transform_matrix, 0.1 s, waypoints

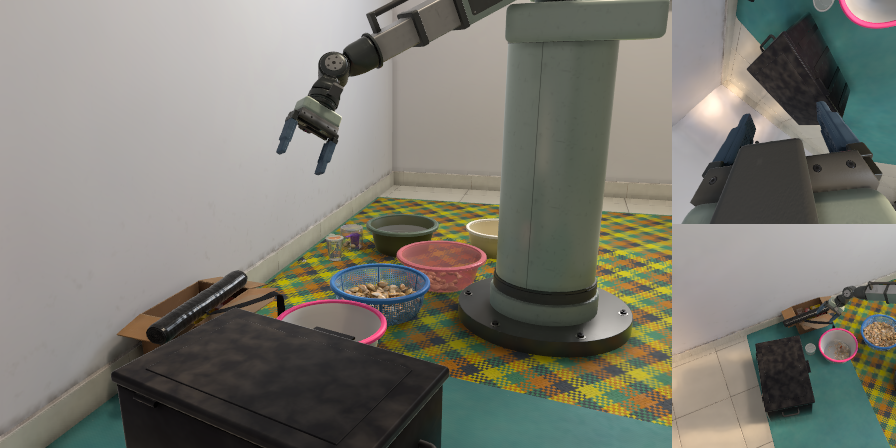R 585 -483 557, 61 -11 -79, -59 61 -54, 87. Camera 1698 34 766, -89 -36 -28, -36 93 -3
matrix: -0.536 -0.585 0.608 0.585 -0.786 0.608 -0.108 -0.483 -0.307 -0.536 -0.787 0.557; gripper: 0.087

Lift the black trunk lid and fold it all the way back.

matrix: -0.498 -0.609 0.617 0.599 -0.821 0.560 -0.110 -0.470 -0.279 -0.562 -0.779 0.536; gripper: 0.083
